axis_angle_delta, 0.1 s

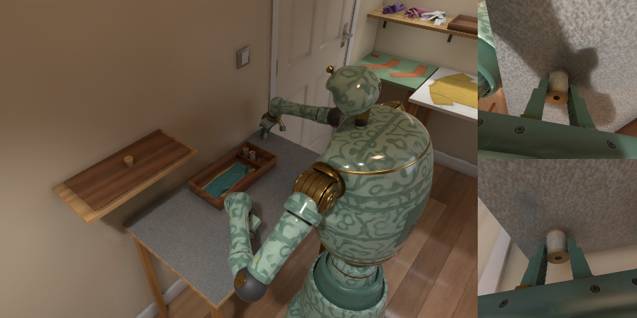R 693 -305 34, 38 0 -92, 0 100 -1, 29. L 325 229 34, -2 -32 -95, 100 0 -2, 29. Base. Camera -252 897 1106, 53 -56 -63, -74 -67 -3

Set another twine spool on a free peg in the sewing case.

right position: -0.2 0.2 1.3; rotation: 0.04 -1.00 -0.04 0.1; gripper: 2.3
left position: 0.0 0.0 0.0; gripper: 2.4
base: 0.0 0.0 0.0
